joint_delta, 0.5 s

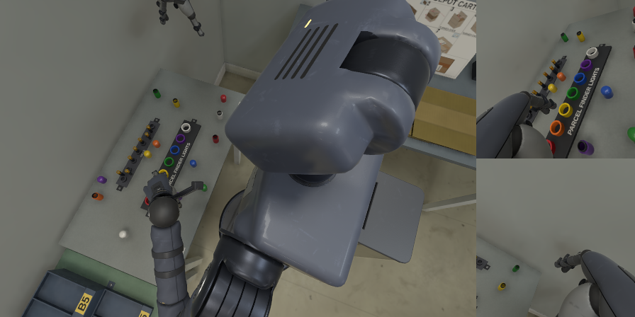R joints -13 129 16 122 92 -44 54, 488 -301 1271, 0 0 -100, 100 0 0, 96, tips 15 -12 123, 24 105 124, 6 106 125, -10 40 66, -21 39 60. L joints 8 36 -41 135 18 -79 27, 370 96 993, 0 0 -100, -86 50 0, 96, tips 15 12 123, 24 -105 124, 6 -106 125, -10 -40 66, -21 -39 60. Torso joints 855. Base. Camera 96 153 1777, 14 -31 -94, -90 -44 0

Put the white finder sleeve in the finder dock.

R492404486511437470455500t500500500i500500500m500500500r500500500l500500500 L500500500500501500500500t500500500i500500500m500500500r500500500l500500501
